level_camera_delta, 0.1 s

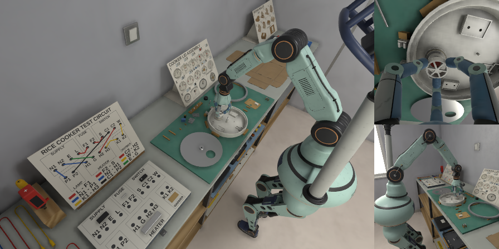R 230 901 922, -1 100 0, 55 1 -84, 37, tips 0 -26 146, 24 13 146, -23 13 146. Base. Camera 967, 3 74 67, 100 -4 0

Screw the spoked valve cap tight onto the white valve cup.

R500501502500500500485t500510496i487493495m513493495 B500500500
